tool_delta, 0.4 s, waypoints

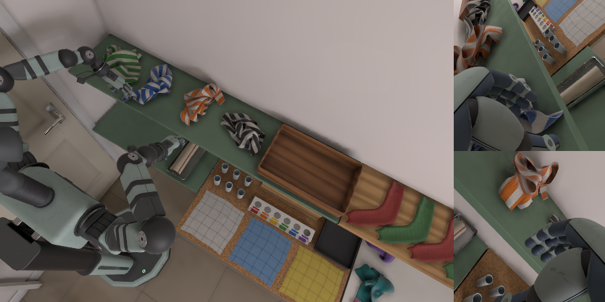R -160 921 428, 4 100 8, 53 -9 84, 63, tips 13 1 104, 18 77 105, 4 77 105, -11 78 102. L -413 961 713, -1 100 0, -94 -1 34, 44, tips 13 -12 104, 18 -68 105, 3 -70 105, -10 -68 102. Base. Camera 1431, 5 91 42, 100 -6 0

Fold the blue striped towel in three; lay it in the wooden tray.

R501500500500500500501t500500500i500500500m500500500r500500500 L499494519500500500495t499499500i500502500m500504500r500502500 B500500500
